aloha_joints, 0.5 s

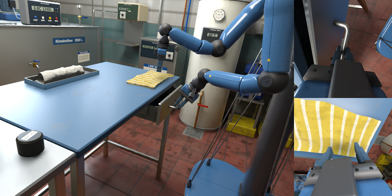R joints -24 26 83 -5 -107 0, 559 -24 925, 7 -5 -100, 38 -92 8, 70. L joints -33 -20 104 -18 -59 -51, 376 96 766, 50 0 -87, -87 0 -50, 16. Torso joints 720. Base. Camera 136 1099 1194, 37 -85 -37, -90 -43 10
[-0.572, -0.356, 1.817, -0.320, -1.032, -0.893, 0.17, -0.414, 0.461, 1.452, -0.082, -1.867, -0.001, 0.75, 0.720, 0.000, 0.000, 0.000]

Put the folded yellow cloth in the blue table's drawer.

[-0.572, -0.357, 1.818, -0.320, -1.033, -0.894, 0.00, -0.419, 0.579, 1.247, -0.005, -1.826, 0.361, 0.75, 0.720, 0.000, 0.000, 0.000]
